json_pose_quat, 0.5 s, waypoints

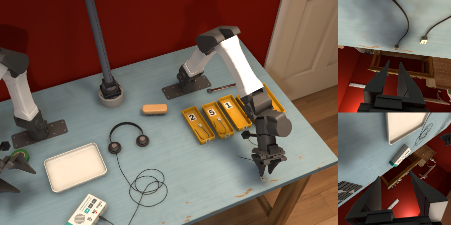R 316 -369 115, 61 55 -57, -23 81 53, 75. L 551 358 52, 66 -10 -74, 15 99 0, 26. Camera 1048 -201 1189, -58 25 -77, 39 92 0
{"right": {"position": [0.316, -0.369, 0.115], "rotation": [0.351, -0.010, 0.885, 0.306], "gripper": 0.075}, "left": {"position": [0.551, 0.358, 0.052], "rotation": [0.356, 0.072, 0.931, -0.027], "gripper": 0.026}}

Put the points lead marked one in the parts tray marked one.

{"left": {"position": [0.548, 0.356, 0.013], "rotation": [0.357, 0.084, 0.930, -0.030]}}
